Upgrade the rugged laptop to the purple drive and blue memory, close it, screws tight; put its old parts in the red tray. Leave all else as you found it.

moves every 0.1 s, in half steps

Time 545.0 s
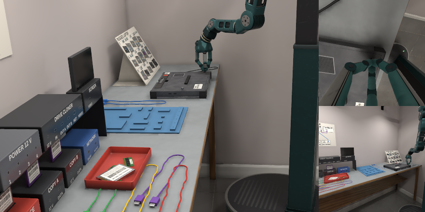C519 R547642804501600500591499458000t500493652i505503653m494503654e598572741

R500498502500402500500
R497500504498396500500
R497500504498394500500
R500500502498394500500
R500500500498394500500
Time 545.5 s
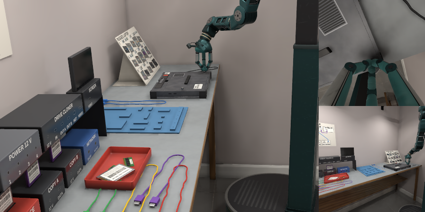C519 R547642804501600500590499543000t500493652i505503653m494503654e592568755

R500498500498394500500
R500498502498394500500
R500500502498394500500
R500500500500394500500
R500500500500394500500
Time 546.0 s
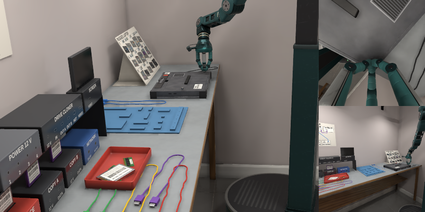C519 R547642804500600500502500600000t500493652i505503653m494503654e580557771

R500498500500394498500
R498498500500394498500
R498500498500394498500
R498498498500394498500
R500500498500394500500
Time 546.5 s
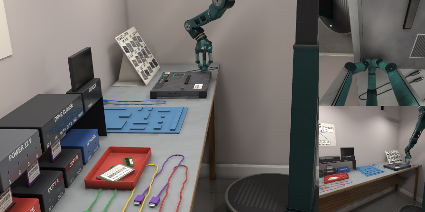C519 R546642805500600500416500554000t500493652i505503653m494503654e569550772

R500500500500394500500
R500500498500396498500
R500500498500396498500
R500502500500394500500
R500500500500394502500
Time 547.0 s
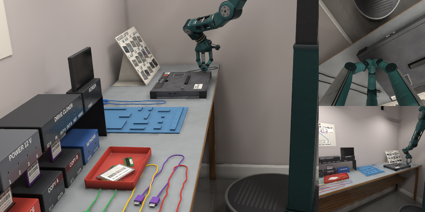C519 R546642805500600499409500458000t500493652i505503653m494503654e575561757

R500500498502394502500
R500502498502394500500
R500502498500394500500
R500500500500396502500
R500500500500396502500
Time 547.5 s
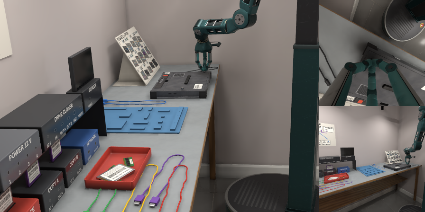C519 R547642804501600499487499401000t500493652i505503653m494503654e589570744

R500500500500400502500
R500502500500408502500
R500502500500418502500
R502500500502450502500
hold
